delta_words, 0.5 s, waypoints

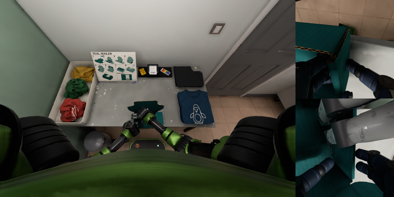R -108 962 271, -60 78 15, -80 -60 -9, 34, tips 0 -26 145, 12 25 147, -12 25 147. L -120 983 218, 22 90 38, -98 21 6, 4, tips 0 8 143, 12 -14 145, -12 -12 146. Base. Head 0 65. Camera 1021, 0 90 43, 100 0 0

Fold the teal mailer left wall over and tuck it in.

R left 1 down 5 away 1 tipaway 0 open 1t500500500i500500499m500500500 L near 1 tipleft 1 close 4t500487494i500506498m500515494 B500499500 E500499
